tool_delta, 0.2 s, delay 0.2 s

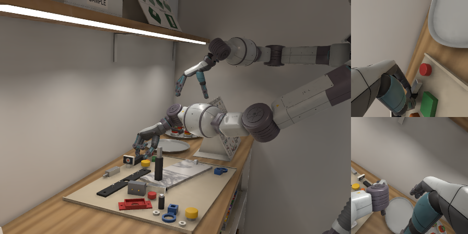R 91 198 1620, 0 100 0, -95 0 30, 119, tips 21 -14 152, 30 130 154, 6 130 155. L -132 475 1466, -26 79 -56, 90 0 -43, 7, tips 22 -38 153, 24 -75 155, 9 -54 91. Base. Camera 1327, 1 19 98, 100 -5 0

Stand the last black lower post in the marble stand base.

R500500500t500500500 L484500479500500500493t502479494i504520493m500500493 B500500500
